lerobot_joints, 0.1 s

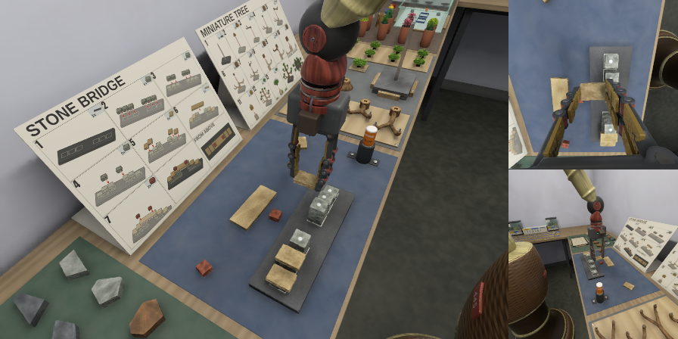R joints 7 13 39 96 1 31 -100, 541 -58 107, 1 1 -100, -100 -3 -1, 45. Torso joints 265. Base. Camera 397 365 545, 39 -60 -70, -86 -51 -4
{"j1.pos": 7.0, "j2.pos": 13.0, "j3.pos": 39.5, "j4.pos": 95.7, "j5.pos": 1.4, "j6.pos": 31.0, "j7.pos": -99.7, "grip.pos": 34, "t1.pos": 265.0, "forward.pos": 0.0, "left.pos": 0.0, "turn_left.pos": 0.0}

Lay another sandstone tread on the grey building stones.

{"j1.pos": 11.1, "j2.pos": 10.7, "j3.pos": 40.8, "j4.pos": 98.8, "j5.pos": 0.1, "j6.pos": 28.8, "j7.pos": -101.7, "grip.pos": 30, "t1.pos": 265.0, "forward.pos": 0.1, "left.pos": -0.1, "turn_left.pos": 0.0}
